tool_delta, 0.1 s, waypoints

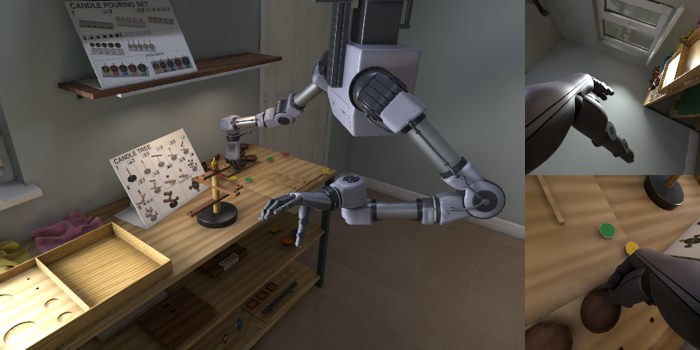R -111 812 1763, 13 90 41, -11 42 -90, 0, tips 15 40 125, 21 55 125, 5 53 126, -11 40 66, -27 38 59. L 54 542 795, -53 61 -59, 78 62 -5, 96, tips 15 12 123, 26 -105 124, 5 -106 125, -16 -106 122, -40 -102 103. Base. Camera 851, 1 44 90, 100 -1 0

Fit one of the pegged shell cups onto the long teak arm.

R502493485t501508497i500498500m500496498r500500501 L499500500t500500500i500500500m500500500 B501500500
